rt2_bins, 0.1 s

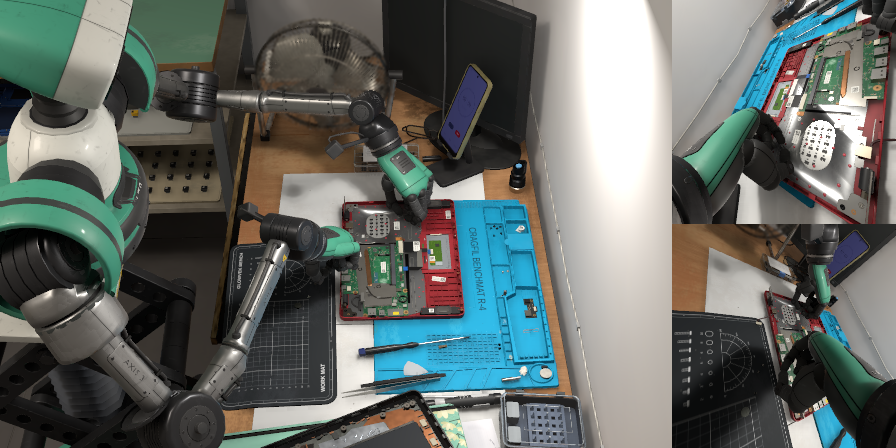R 398 72 40, 0 1 -100, 64 77 1, 0, tips 18 39 106, 19 53 108, 7 44 67, -10 42 59, -21 40 54. L 540 238 7, 1 0 -100, -67 75 -1, 1, tips 17 -36 106, 18 -59 108, 6 -44 74, -10 -40 66, -22 -39 60. Base. Camera 446 -1099 1246, -2 73 -68, 100 -3 -6

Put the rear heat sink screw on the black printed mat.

0 125 126 124 129 128 120 253 128 128 128 128 128 128 128 128 128 128 129 127 128 128 128 128 128 128 128 128 128 249 128 128 128 128 128 128 128 128 128 128 128 128 128 128 128 128 128 128
